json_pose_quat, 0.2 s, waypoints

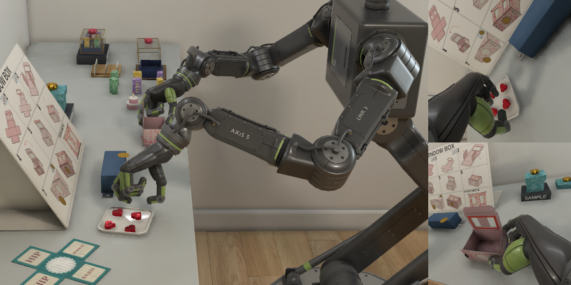R 562 -30 857, 7 76 -64, 100 -9 1, 31, tips 15 20 124, 15 88 125, 6 45 63, -10 43 56, -22 42 51. L 601 411 849, 3 35 -94, -100 6 -1, 17, tips 17 -24 106, 17 -69 108, 7 -43 74, -9 -40 66, -21 -39 60. Base. Camera 570 1713 1576, -8 -91 -41, -100 8 4
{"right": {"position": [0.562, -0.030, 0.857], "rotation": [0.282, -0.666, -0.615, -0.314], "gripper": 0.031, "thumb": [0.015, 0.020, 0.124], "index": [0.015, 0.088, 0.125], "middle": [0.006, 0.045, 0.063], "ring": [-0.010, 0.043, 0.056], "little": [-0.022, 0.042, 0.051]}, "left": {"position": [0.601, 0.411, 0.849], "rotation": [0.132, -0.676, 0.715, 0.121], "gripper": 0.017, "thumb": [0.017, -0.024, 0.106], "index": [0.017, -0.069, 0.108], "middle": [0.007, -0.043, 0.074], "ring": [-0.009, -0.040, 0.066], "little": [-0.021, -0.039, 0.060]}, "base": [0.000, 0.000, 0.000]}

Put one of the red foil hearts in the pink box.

{"right": {"rotation": [0.283, -0.667, -0.614, -0.314], "gripper": 0.017, "thumb": [0.016, 0.030, 0.123], "index": [0.015, 0.079, 0.126], "ring": [-0.010, 0.043, 0.055]}, "left": {"position": [0.602, 0.415, 0.842], "rotation": [0.100, -0.722, 0.676, 0.105]}}
